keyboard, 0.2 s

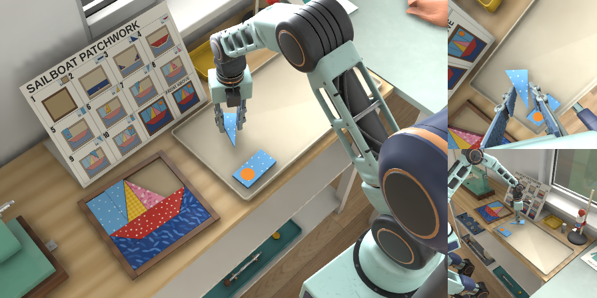R 6 1103 824, 1 100 0, 98 -1 18, 33. Base. Camera 1177, -1 83 56, 100 1 0

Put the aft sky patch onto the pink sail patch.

> a50 f2 s35 q11 x3
